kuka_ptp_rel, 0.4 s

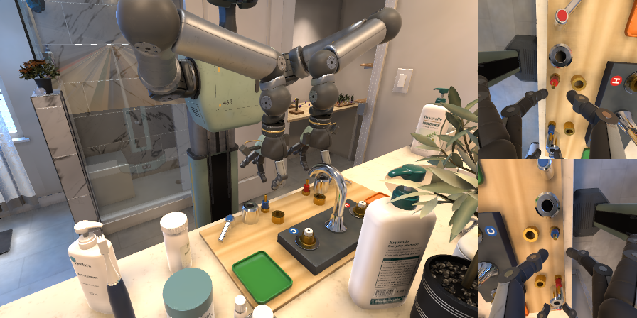R joints 116 22 -108 127 -68 17 13, 374 -63 110, -5 1 -100, -100 -2 5, 28, tips 0 -24 145, 23 102 129, 0 22 147, -23 103 129. L joints 118 26 -112 127 -68 17 9, 387 99 106, -6 2 -100, 100 -1 -6, 29, tips 0 24 145, 23 -103 129, 0 -23 146, -23 -103 129. Torso joints 757. Base. Camera 863 -468 467, -77 48 -41, 53 85 -1

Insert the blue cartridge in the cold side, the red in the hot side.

R: PTP_REL {A1 -1.36, A2 1.27, A3 -1.38, A4 0.60, A5 0.27, A6 -1.97, A7 -0.03}
R: GRIP(28.1)
L: PTP_REL {A1 -1.41, A2 -1.21, A3 0.11, A4 0.78, A5 0.62, A6 -1.75, A7 1.98}
L: GRIP(29.2)
